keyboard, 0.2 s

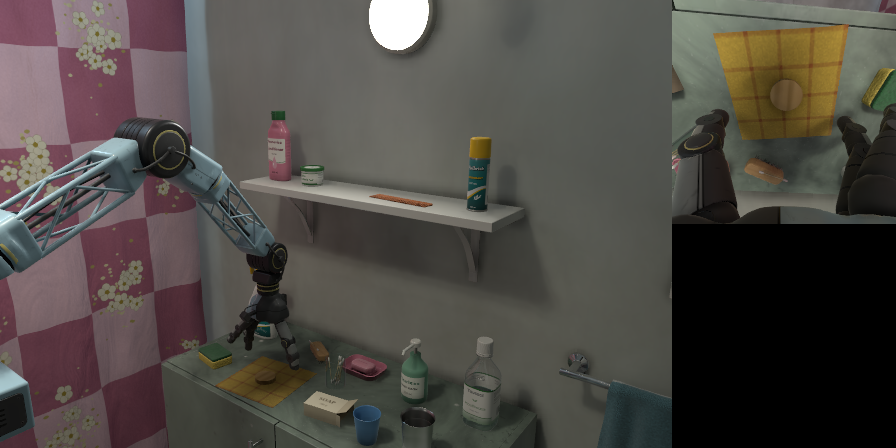R -185 727 1404, -1 100 -1, -78 0 62, 152, tips 0 -89 177, 30 125 156, 0 86 179, -30 124 157. Camera 805, 0 25 97, 100 1 0

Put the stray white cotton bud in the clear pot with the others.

> d8 r1 w5 q4 l1 x17 thumb 0 7 0 middle 0 -8 -1 ring 0 1 0
